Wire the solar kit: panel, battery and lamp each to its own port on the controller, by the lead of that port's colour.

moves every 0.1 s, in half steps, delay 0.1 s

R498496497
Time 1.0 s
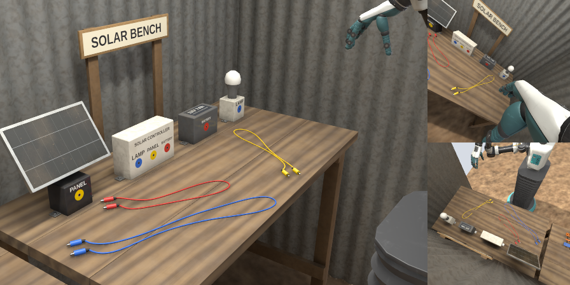C524 R608575594500600500421500562096t515488623i521606624m504606625r487607622l472604602e666593561

Rm500498500
Ri498500500m500481499r500489501l500498501
Ri496500500m500456485r500458494l502476507
Ri495500500m502444462r502436467l506446496
Rm502457456r503447447l507438468
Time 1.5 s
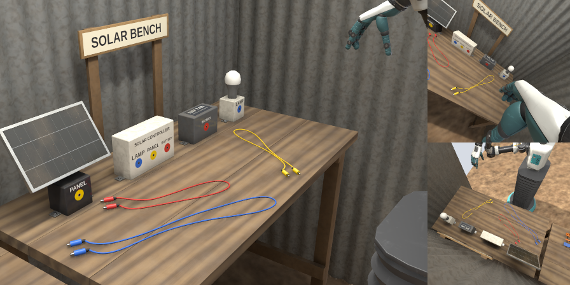C524 R608575594500600500421500562093t515488623i519606624m504586623r487592623l472599605e666594561

Ri498500500m502481467r502475452l504461454
Rm501495486l501487464
R500496497m500498493l501500483
Rt500501500i499499500m500500495r500500498l501500495
R490502500500494500500t500511501i499489501l501500496
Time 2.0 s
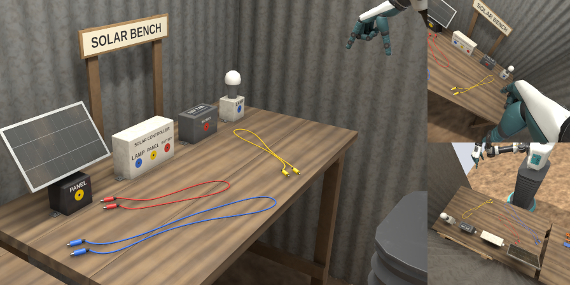C524 R608575594500600500421500562071t515488623i516605624m506543577r490540567l478539562e666594561

R475512503498486501500t500512501
R459526508498474501500t500515501i500485501
R448536510501462502500t500513500i500487500
R442546512506454501500t500513500i500487500
R441552511508452501500t500513500i500488500
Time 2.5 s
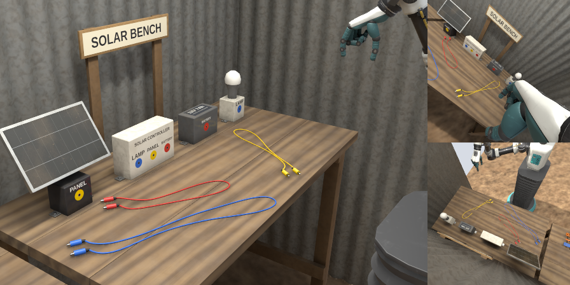C524 R601580596499600499413500549047t515504624i515588625m506544574r490540567l479539560e661597561

R441556508511452502500t500512500i500488500
R440558506512450503500t500510500i500488500
R439560505514450505500t500509500i500488500
R436564504515450507500t500509500i500495500
R436568500517452510500t500508500i500495500
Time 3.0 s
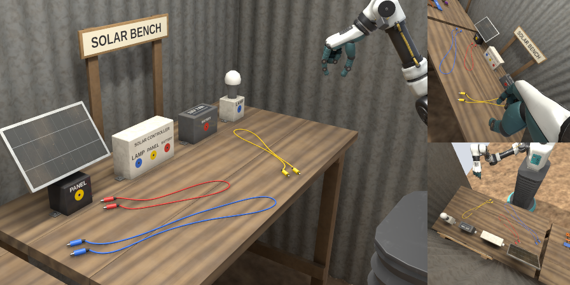C524 R585596599496600508400495506019t515522624i515568625m506544574r490540567l479539560e650606560

R434570498518454511500t500502499i500495499r500501499
R438574496521454512500t500506498i501488497m500500498r500500498l500501498
R436576494522454514500t500502499i500497499m500500501r500500499l501500500
R438578493523456515500t501508499i501494499m500500499r500500498l500500499
R439576490525458517500t500499501i499505502m500500502r500500501l500500501
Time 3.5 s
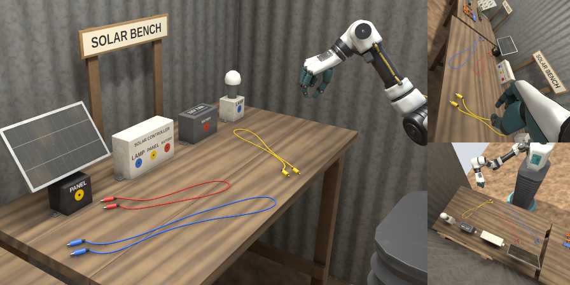C524 R569614600481596519407488466007t515530623i516560624m506544573r490540565l479539559e642616555

R440578489527460517500t500502500i500498500m500500499r500501500
R441578486528460519500t499496501i499505501m500500501r500500501
R442578485531462519500
R445574486531462519500
R447574484533464518500
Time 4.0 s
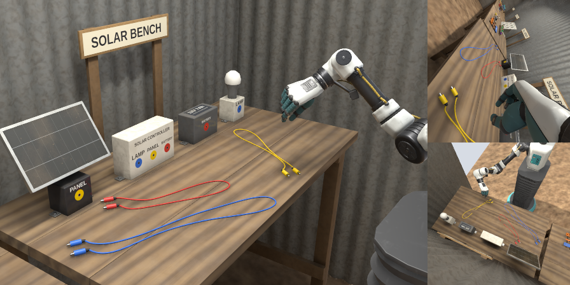C524 R554633598460586530425487436009t515529624i515563625m506544574r490540566l478539559e636626548

R450568482534466520500
R453562480533468518500
R456556480530472518500
R463544483525478514500
R469534485515486511500
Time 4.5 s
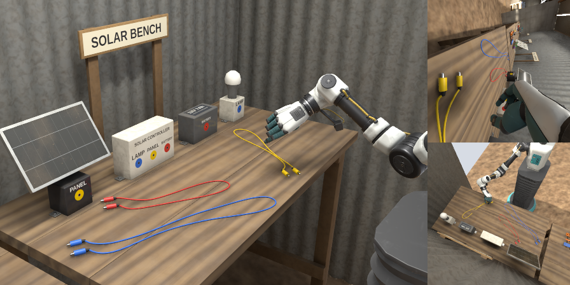C524 R543647595441572537444496417010t515529624i515564625m506544574r490540566l478539559e631634541

R481516491509492506500
hold
R498496497
hold
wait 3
R501494494
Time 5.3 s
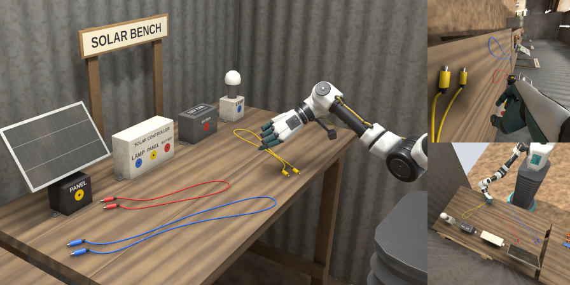C524 R538652594435566538450500414010t515529624i515564625m506544574r490540566l478539559e628635538

R501492494
hold
hold
hold
B501500502
B503499510
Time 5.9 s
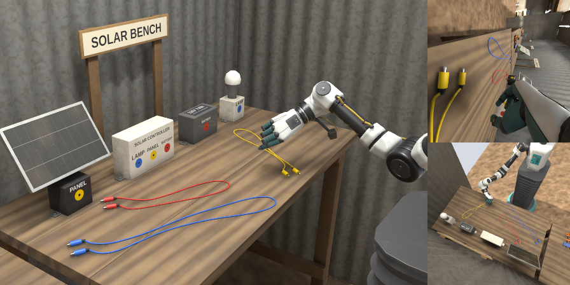C524 R538652593435566538450500414010t515529624i515564625m506544574r490540566l478539559e628635538

B507498523
B512498537
B517498549
R496500498500500500500 B520497560
B522496568
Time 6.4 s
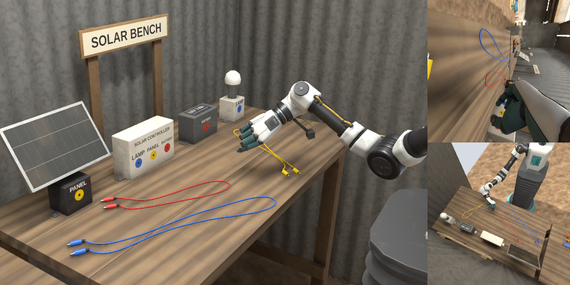C524 R517651586431566530461500408010t515529624i515564625m506544574r490540566l478539559e616635541

B524496573
B526496577
B525497577
B524497574
B523497569
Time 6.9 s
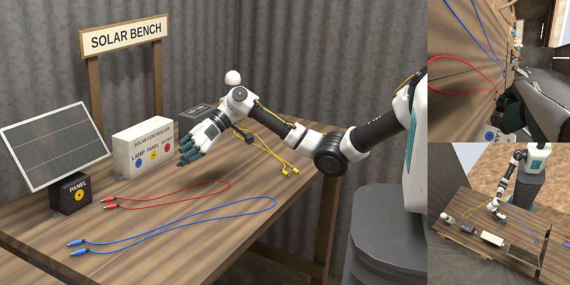C524 R472652561425566510487500401010t515529624i515564625m506544574r490540566l478539559e581636544

B521497562
B517497553
B513497540
B509498528
R504494499 B504499514
